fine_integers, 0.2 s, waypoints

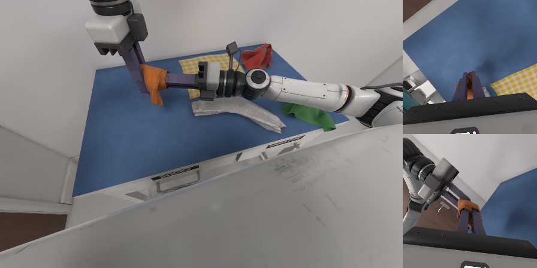R 476 -10 901, 41 91 -1, 49 -23 -84, 8. L 488 24 882, 0 0 -100, 91 -42 0, 12. Base. Head -19 58. Camera 135 -22 1138, 50 -17 -85, -32 -95 0
47614,-984,90107,-16358,-1252,-7739,805,48802,2380,88173,-26403,-16965,11,1243,0,0,0,-3272,10136

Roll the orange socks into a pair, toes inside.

47574,-874,90108,-16352,-1274,-7722,892,49056,2822,88174,-26407,-16988,9,872,-12,0,1,-3272,10136
